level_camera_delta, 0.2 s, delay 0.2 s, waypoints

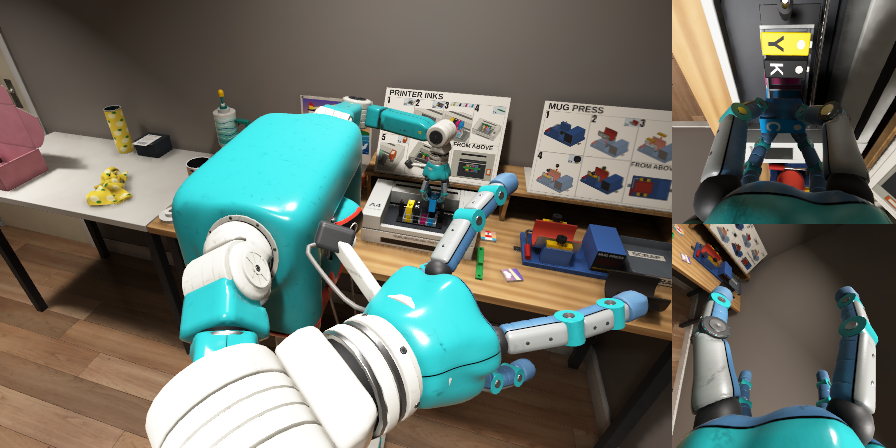R 127 209 216, 80 10 59, 57 -41 -71, 126, tips 0 -73 123, 72 0 123, 0 72 123, -72 0 123. L 304 687 1099, 2 100 -3, -45 3 89, 24, tips 0 18 121, 19 0 122, 0 -19 122, -20 0 122. Base. Camera 1665, -1 58 81, 100 1 0

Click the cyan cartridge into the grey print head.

R500500500500500500500t500500500i500500500 L501523501500500500485t500471480i457498457m499543451r544498456 B500500501
